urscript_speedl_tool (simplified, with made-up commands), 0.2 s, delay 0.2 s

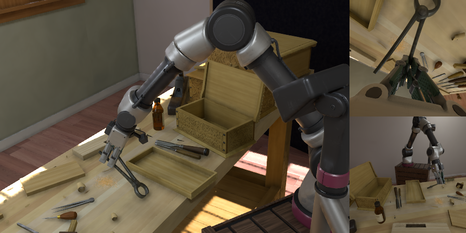R -245 695 1114, -46 88 14, -26 1 -97, 9. Camera 831, -2 44 90, 100 4 0

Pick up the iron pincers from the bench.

speedl(in_tool([0.048, 0.031, -0.109, 0.00, -0.68, -0.24]), a=5)
rq_move(255)
